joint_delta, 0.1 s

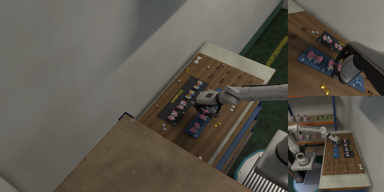R joints -21 -11 123 -35 42 28, 538 142 890, 1 0 -100, 100 -5 1, 0, tips 24 52 155, 26 81 157, 9 64 89, -14 61 80, -31 59 73. Torso joints 318. Base. Camera 72 996 2332, 45 -42 -79, -78 -62 -12

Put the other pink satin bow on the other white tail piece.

R500509490498515501500t501505498i500496498m500500500r500500500l501500500 B500500500
